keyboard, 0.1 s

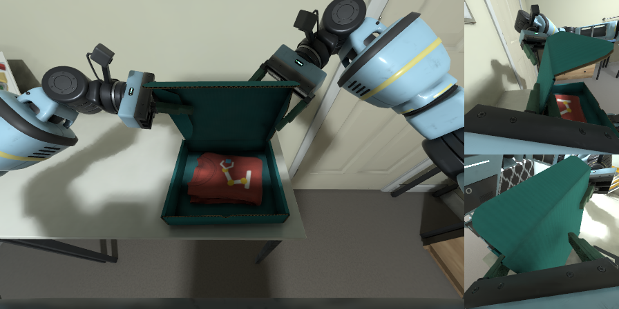R 65 191 302, -68 61 -42, -66 -27 70, 102. L -100 190 312, 98 20 9, 1 38 -93, 9. Base. Head 0 49. Camera 423, 0 75 66, 100 0 0

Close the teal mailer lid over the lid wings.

R> d2 i1 q1 l1 z5 L> x4
